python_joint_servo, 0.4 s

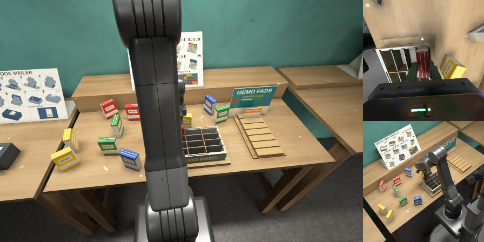R joints -3 31 103 0 46 -87, 469 -46 119, 0 0 -100, 100 0 0, 30. Torso joints 473. Base. Head -6 44. Camera -87 -9 698, 71 -8 -70, -11 -99 0
arm.servo_j([-0.047, 0.540, 1.791, -0.003, 0.808, -1.524])
arm.gripper.move(0.030)
torso.move(0.473)
base.move(0.000, 0.000, 0.000)
head.move(-0.110, 0.771)

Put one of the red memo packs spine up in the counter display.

arm.servo_j([-0.048, 0.535, 1.788, -0.003, 0.815, -1.523])
arm.gripper.move(0.040)
head.move(-0.108, 0.771)
